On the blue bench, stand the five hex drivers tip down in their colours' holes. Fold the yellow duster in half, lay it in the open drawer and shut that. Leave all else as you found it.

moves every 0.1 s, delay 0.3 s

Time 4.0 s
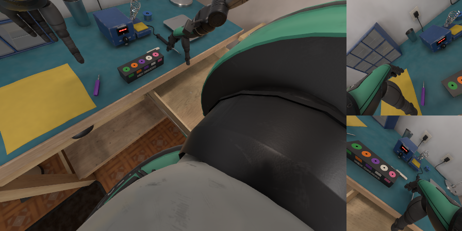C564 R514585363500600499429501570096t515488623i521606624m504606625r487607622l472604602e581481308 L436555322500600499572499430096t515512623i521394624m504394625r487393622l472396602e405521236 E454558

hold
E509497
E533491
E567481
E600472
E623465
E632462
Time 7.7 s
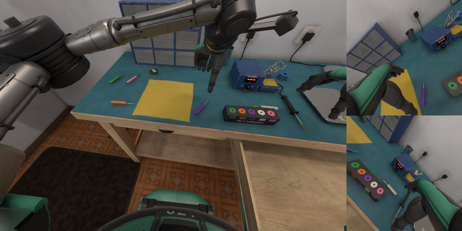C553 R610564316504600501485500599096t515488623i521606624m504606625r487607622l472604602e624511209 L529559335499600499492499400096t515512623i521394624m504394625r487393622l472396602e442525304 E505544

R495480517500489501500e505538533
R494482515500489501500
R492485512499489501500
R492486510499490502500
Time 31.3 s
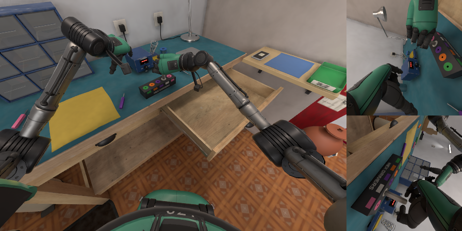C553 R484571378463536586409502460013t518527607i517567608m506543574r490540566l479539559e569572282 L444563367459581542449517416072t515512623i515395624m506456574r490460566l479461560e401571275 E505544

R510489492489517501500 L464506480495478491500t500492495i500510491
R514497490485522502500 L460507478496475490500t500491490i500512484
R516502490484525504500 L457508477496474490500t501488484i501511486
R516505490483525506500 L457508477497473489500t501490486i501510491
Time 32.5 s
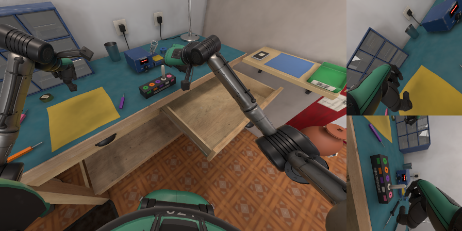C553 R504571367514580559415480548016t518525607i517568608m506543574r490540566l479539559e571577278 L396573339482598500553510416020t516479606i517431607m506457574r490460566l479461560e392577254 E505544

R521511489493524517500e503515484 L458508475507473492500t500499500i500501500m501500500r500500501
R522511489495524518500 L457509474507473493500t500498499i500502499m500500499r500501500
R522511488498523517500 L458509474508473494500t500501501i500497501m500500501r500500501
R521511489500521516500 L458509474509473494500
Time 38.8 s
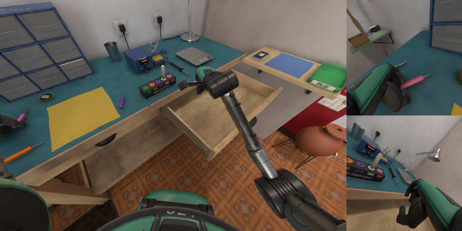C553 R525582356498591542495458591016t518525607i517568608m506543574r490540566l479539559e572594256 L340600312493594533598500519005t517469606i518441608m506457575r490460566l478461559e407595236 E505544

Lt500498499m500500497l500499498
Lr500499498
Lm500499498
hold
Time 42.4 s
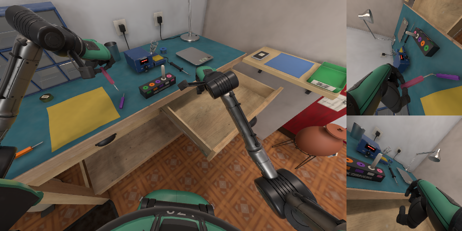C553 R525582356498591542495458591016t518525607i517568608m506543574r490540566l479539559e572594256 L434562354458582540430499429003t518467606i518442608m506456568r490459561l479460555e391567267 E505544

L534488515510529503500t500499500i501503498
L534487515511528503500
L533487515511528502500
L533487515511529500500
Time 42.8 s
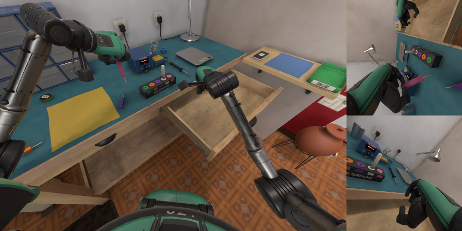C553 R525582356498591542495458591016t518525607i517568608m506543574r490540566l479539559e572594256 L451556362477571567405499468003t518467606i518442608m506456568r490459561l479460555e395566272 E505544

L533488516511529499500
L532488516511528498500e524504519
L531488517511528497500
L532488517511528496500
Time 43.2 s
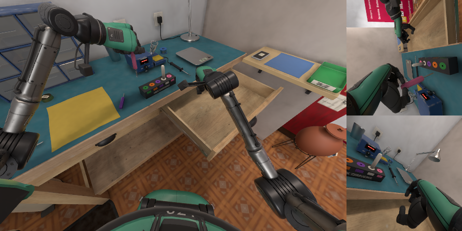C553 R525582356498591542495458591016t518525607i517568608m506543574r490540566l479539559e572594256 L466551369507559581400499509003t518467607i519442608m506456568r490459561l479460555e401566278 E505544

L532489518510528496500
L531491518510528495500
L529499516509525494500
L525512514507521495500
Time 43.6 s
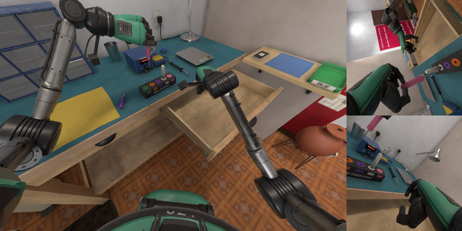C553 R525582356498591542495458591016t518525607i517568608m506543574r490540566l479539559e572594256 L479546375539547579410500544003t518467607i519442608m506456568r490459561l479460555e414565288 E505544

L519524511505516496500
L513530508504511497500
L508530505502506498500
L504524502501503499500
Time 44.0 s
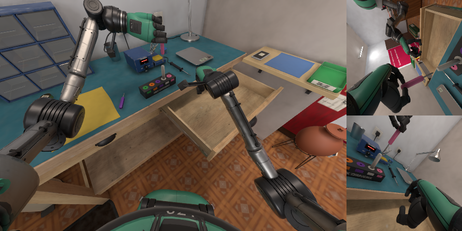C553 R525582356498591542495458591016t518525607i517568608m506543574r490540566l479539559e572594256 L493549382569534564432500574003t518467607i519442608m506456568r490459561l479460555e427560296 E505544

L501515501
L500506500
hold
hold
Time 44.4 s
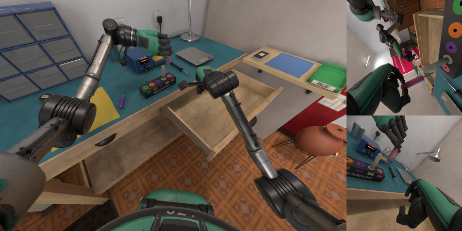C553 R525582356498591542495458591016t518525607i517568608m506543574r490540566l479539559e572594256 L496559383574530560437500578003t518467607i519442608m506456568r490459561l479460555e431562296 E505544

hold
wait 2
L500499500500501500500
hold
hold
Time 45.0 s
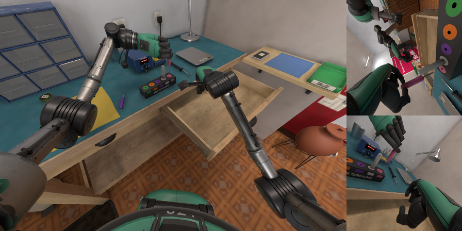C553 R525582356498591542495458591016t518525607i517568608m506543574r490540566l479539559e572594256 L496560383574531560437500578003t518467607i519442608m506456568r490459561l479460555e431562296 E505544

L500500499
hold
hold
hold
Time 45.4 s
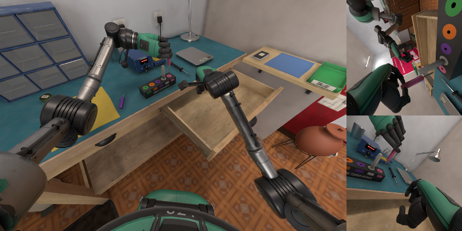C553 R525582356498591542495458591016t518525607i517568608m506543574r490540566l479539559e572594256 L496560383574531559438500578003t518467607i519442608m506456568r490459561l479460555e431562297 E505544

L499508500500500501500
L499515500501500502500
L499515500
L499510500
L500507500
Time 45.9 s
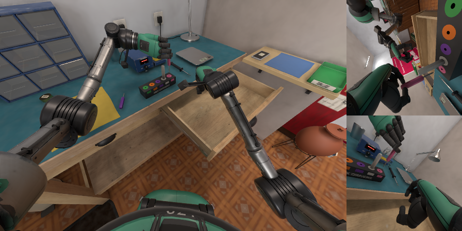C553 R525582356498591542495458591016t518525607i517568608m506543574r490540566l479539559e572594256 L495563383574531560438499578003t518467607i519442608m506456568r490459561l479460555e431563296 E505544

L500505500
L500504500t501498498i500502499
L500504500
hold
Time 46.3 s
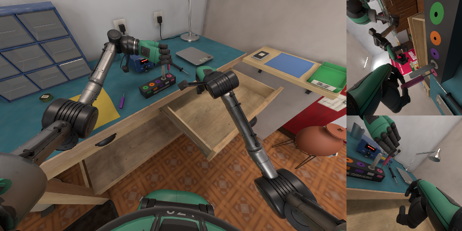C553 R525582356498591542495458591016t518525607i517568608m506543574r490540566l479539559e572594256 L495566383574531560438498578003t518467607i519442608m506456568r490459561l479460555e432564296 E505544

hold
hold
hold
hold
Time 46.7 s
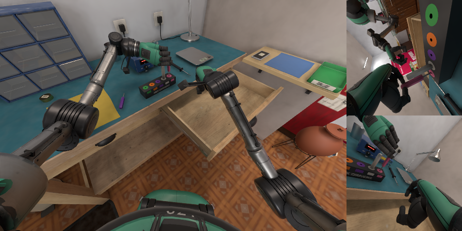C553 R525582356498591542495458591016t518525607i517568608m506543574r490540566l479539559e572594256 L495568383574531560438498578003t518466606i518442608m506456568r490459561l479460555e432564295 E505544

hold
L500503499
L500507499501500499500
L500508499
L500508500
L500508500501500499500
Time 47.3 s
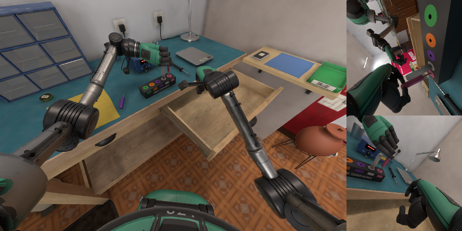C553 R525582356498591542495458591016t518525607i517568608m506543574r490540566l479539559e572594256 L495570383574531560438498578003t518466606i518442608m506456568r490459561l479460555e432565295 E505544

L500508500
hold
Lt500500499i500502499
Lt500500499i500501500
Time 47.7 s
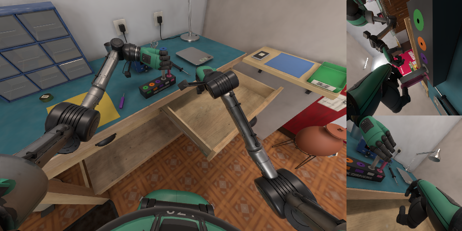C553 R525582356498591542495458591016t518525607i517568608m506543574r490540566l479539559e572594256 L495573383574529560438498578002t518466606i518442608m506456568r490459561l479460555e432566294 E505544

Lt500501500i500499500
Lt500501500i500498500
Lt500502501i500498500
Lt500504501i500495500m500500501r500500501l500500501
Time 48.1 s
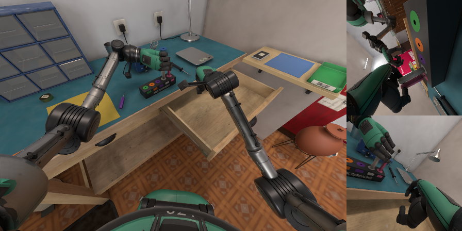C553 R525582356498591542495458591016t518525607i517568608m506543574r490540566l479539559e572594256 L495573383574529560438498578004t518467606i518441608m506456568r490459561l479460555e432567294 E505544

Lt499505501i499493500m500500503r500500502l500500502
Lm500501504l500501503
Lt499502500m500501504r500500502
Lm500500503r500500502l500501502
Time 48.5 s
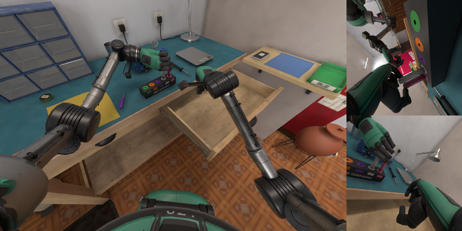C553 R525582356498591542495458591016t518525607i517568608m506543574r490540566l479539559e572594256 L495573383574529560438498578011t518472607i518435608m506456570r490459563l478460557e432567294 E505544

Lr500500502
Lr500500502
Ll501500501
hold
hold
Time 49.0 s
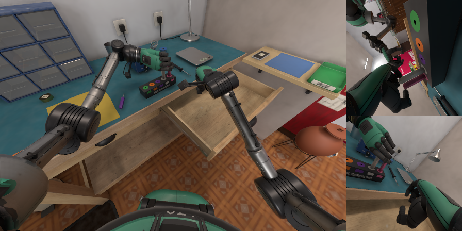C553 R525582356498591542495458591016t518525607i517568608m506543574r490540566l479539559e572594256 L495573383574529560438498578013t517473607i517433608m506456574r490459566l479461559e432567294 E505544

L500490499t500502500i500499500
L500480499500499500500
L499475498499496501500
L498477497498492503500
L496486494495484505500e479510488
L496494492493477506500
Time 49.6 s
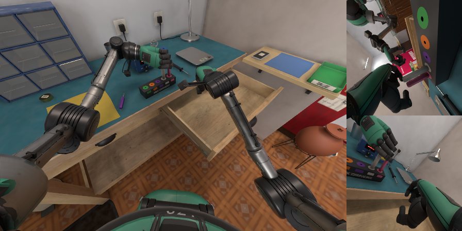C553 R525582356498591542495458591016t518525607i517568608m506543574r490540566l479539559e572594256 L495568383574530561437498577015t517475607i517432608m506456574r490459566l479461560e431566294 E505544

L496497491491474506500
L496498491491474505500
L496499491490474504500
L496500492489473503500
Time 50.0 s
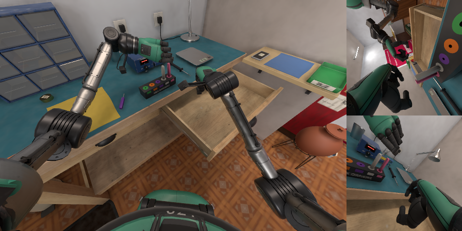C553 R525582356498591542495458591016t518525607i517568608m506543574r490540566l479539559e572595256 L493563381553540575419498558016t517475607i517432608m506456574r490459566l479461560e422571288 E505544

L496499493488473502500
L496499494488473501500
L495499494488473500500
L495500495489473499500
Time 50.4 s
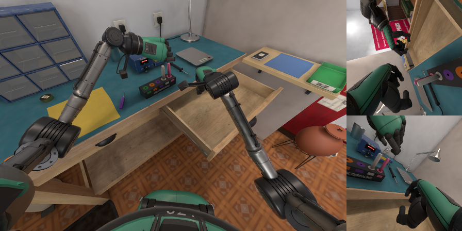C553 R525582356498591542495458591016t518525607i517568608m506543574r490540566l479539559e572595256 L489564378514557581402498519016t517475607i517432608m506456574r490459566l479461560e416571286 E505544

L495500495489473498500
L495499495488472497500
L494499495488472496500e519499509
L494500496489473495500
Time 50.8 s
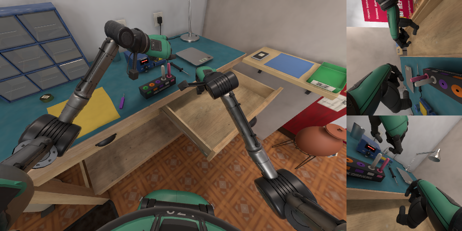C553 R525582356498591542495458591016t518525607i517568608m506543574r490540566l479539559e572595256 L486564375485569570402499480016t517475607i517432608m506456574r490459566l479461560e419571288 E505544

L494500496490473494500
L493500496491473493500
L493501496491473492500
L492501496492473491500
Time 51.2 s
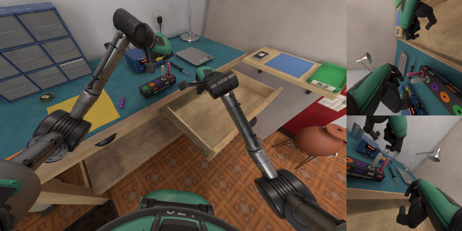C553 R525582356498591542495458591016t518525607i517568608m506543574r490540566l479539559e572594256 L483564373466581548418499443016t517475607i517432608m506456574r490459566l479461560e427570291 E505544

L492502496493473491500
L492504496494473491500
L492504496495474490500
L491505496496474489500
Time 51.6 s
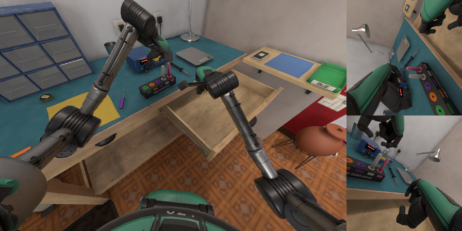C553 R525582356498591542495458591016t518525607i517568608m506543574r490540566l479539559e572594256 L479565370462589526442499418016t517475607i517432608m506456574r490459566l479461560e433569293 E505544

L490505495497473489500
L490506494498473489500
L490505494499473489500e501503498
L491506494500474489500e496501498
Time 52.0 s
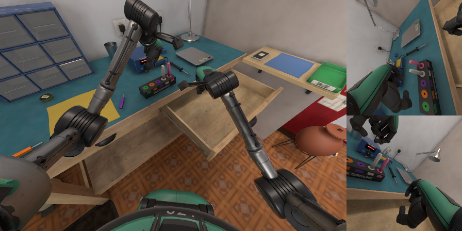C553 R525582356498591542495458591016t518525607i517568608m506543574r490540566l479539559e572594256 L476568367472596504483499401016t517475607i517432608m506456574r490459566l479461560e437570293 E505544

L490506494502473489500e497505497
L490506494503474489500
L491505494503477490500
L493503495503480492500e489499498
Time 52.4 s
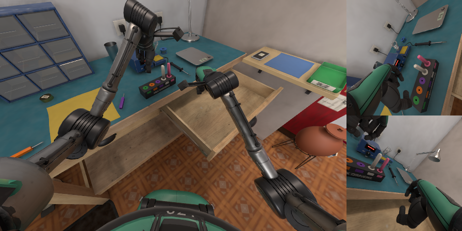C553 R525582356498591542495458591016t518525607i517568608m506543574r490540566l479539559e572595256 L472571365489599497523500403016t517475607i517432608m506456574r490459566l479461560e437572292 E505544

L495503495504480493500e460478506
L492504493505477492500e447465508
L489507492506474491500e454465504
L491507492507474491500e465467502
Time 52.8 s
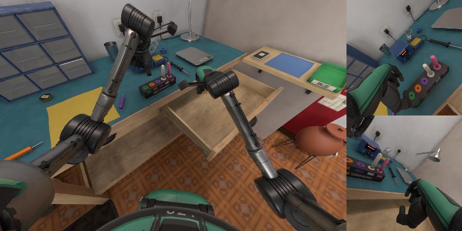C553 R525582356498591542495458591016t518525607i517568608m506543574r490540566l479539559e572594256 L470572363502600502552500415016t517475607i517432608m506456574r490459566l479461560e430571291 E505544

L493506491508474492500e473468502
L493506491508475493500e480470502
L493505493508477494500e486472502
L494505494507481495500e491475503
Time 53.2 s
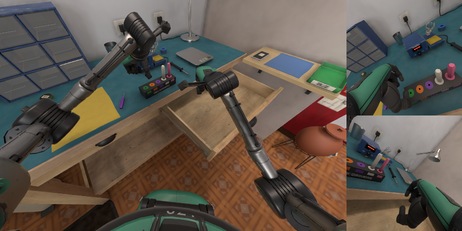C553 R525582356498591542495458591016t518525607i517568608m506543574r490540566l479539559e572595256 L466575360510599513578501437016t517475607i517432608m506456574r490459566l479461560e415557293 E505544

L495504495505484497500e495479503
L496503496504487498500e498483503
L497501497503491499500e499487502
L499501498501496499500
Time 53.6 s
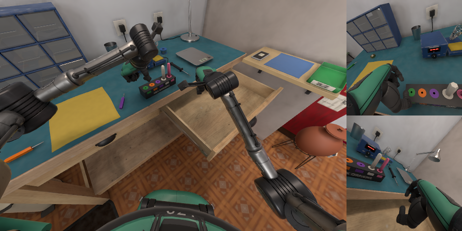C553 R525582356498591542495458591016t518525607i517568608m506543574r490540566l479539559e572595256 L463577358510595528594500465016t517475607i517432608m506456574r490459566l479461560e410546294 E505544

hold
L500499500500500500500
hold
B500499501
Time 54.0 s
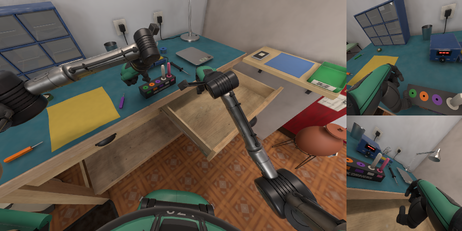C553 R525582356498591542495458591016t518525607i517568608m506543574r490540566l479539559e572594256 L462578357509594533597500475016t517475607i517432608m506456574r490459566l479461560e409543294 E505544

B499494511
B497486527
B496477544
B496470556
B495465565
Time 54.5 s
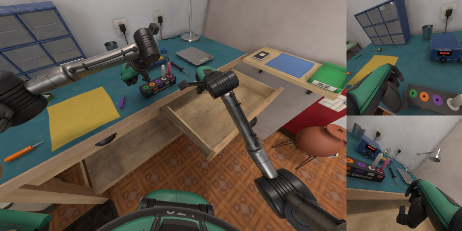C553 R526582356498591542495458591016t518525607i517568608m506543574r490540566l479539559e573594257 L462578357509594533597500475016t517475607i517432608m506456574r490459566l479461560e410543292 E505544

B495463568
B495464567
B496468561
B496474549
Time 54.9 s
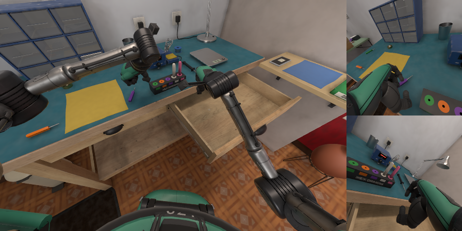C553 R525582356498591542495458591016t518525607i517568608m506543574r490540566l479539559e573594258 L462578357508594533597500475016t517475607i517432608m506456574r490459566l479461560e409543291 E505544

B497482534
B498491517
hold
hold
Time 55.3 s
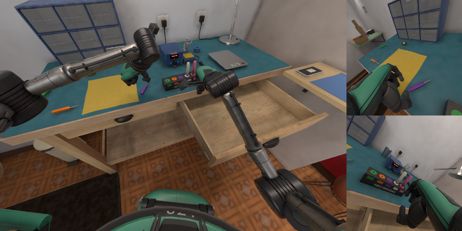C553 R525582356498591542495458591016t518525607i517568608m506543574r490540566l479539559e571594257 L462578357508594533597500475016t517475607i517432608m506456574r490459566l479461560e409543294 E505544

hold
hold
L500508500
L498518501
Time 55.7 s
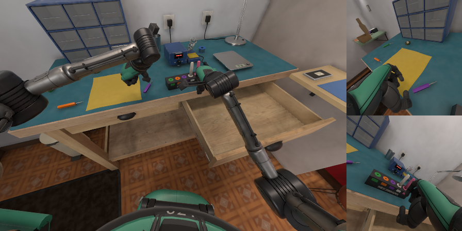C553 R525582356498591542495458591016t518525607i517568608m506543574r490540566l479539559e572594256 L462578357508594533597500475016t517475607i517432608m506456574r490459566l479461560e410543294 E505544

L497521502
L498517501
L499510501
hold
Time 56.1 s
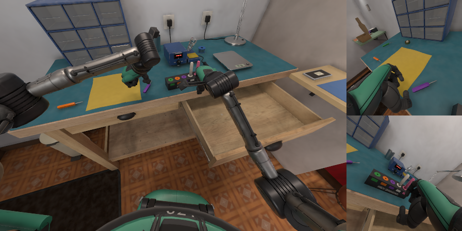C553 R525582356498591542495458591016t518525607i517568608m506543574r490540566l479539559e572594256 L462583357508594533597500475016t517475607i517432608m506456574r490459566l479461560e409546293 E505544

hold
hold
hold
hold
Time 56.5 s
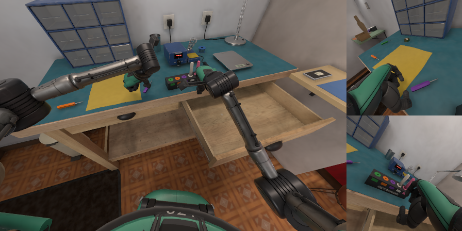C553 R525582356498591542495458591016t518525607i517568608m506543574r490540566l479539559e572594256 L461586357508594533597500475016t517475607i517432608m506456574r490459566l479461560e409547293 E505544

hold
L499499499
hold
L500500499
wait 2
L502509505500501500500
L503519511500503500500
L503522513
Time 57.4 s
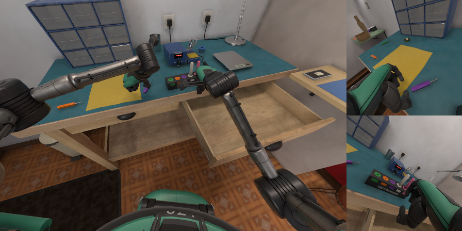C553 R525582356498591542495458591016t518525607i517568608m506543574r490540566l479539559e572594256 L461586357508594533597500475016t517475607i517432608m506456574r490459566l479461560e409547293 E505544

L503520511500502500500e505504502
L502517507
L501513504501501500500
L500510502
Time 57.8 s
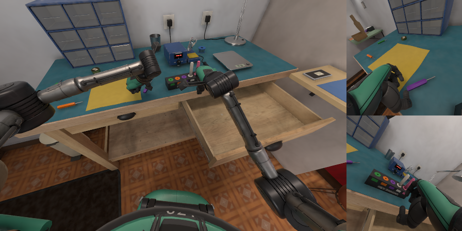C553 R525582356498591542495458591016t518525607i517568608m506543574r490540566l479539559e572594256 L462594361509594532596500473016t517475607i517432608m506456574r490459566l479461560e411549293 E505544

L500509500
hold
L500502500
hold
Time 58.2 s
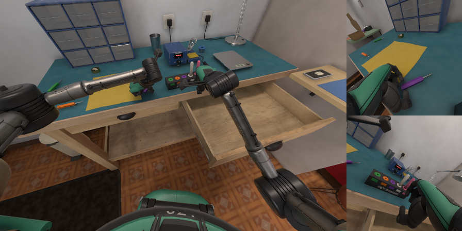C553 R525582356498591542495458591016t518525607i517568608m506543574r490540566l479539559e572594256 L463600363510594533596500471016t517475607i517432608m506456574r490459566l479461560e412551293 E505544

Lt500495500i500506500
hold
Li501506500
Lt500498500i501506500
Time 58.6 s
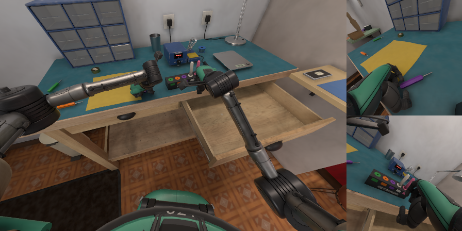C553 R525582356498591542495458591016t518525607i517568608m506543574r490540566l479539559e572594256 L463600363509594533596500471014t517474607i517433608m506456574r490459566l479461560e412551293 E505544

Lt500498500i501506500
Lt500498500i500506500
Lt500501499i500501499
Lt500499499i500502498m500500498r500500498l500500498
